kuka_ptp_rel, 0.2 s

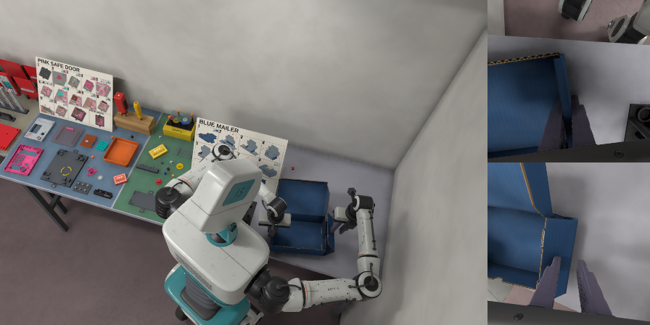R joints 78 44 -78 83 90 -92 2, 505 -239 112, -9 14 -99, 58 -80 -16, 27. L joints 78 9 -101 100 -104 80 -50, 349 -23 15, 0 0 -100, -59 81 0, 9. Torso joints 377. Base. Camera -284 -373 1696, 41 34 -84, 66 -75 2

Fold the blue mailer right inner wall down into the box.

R: PTP_REL {A1 -0.45, A2 -0.16, A3 -0.45, A4 3.82, A5 -1.41, A6 0.48, A7 3.58}
R: GRIP(67.3)
L: PTP_REL {A1 0.01, A2 -0.02, A3 0.00, A4 0.03, A5 -0.01, A6 0.02, A7 0.05}
L: GRIP(6.8)
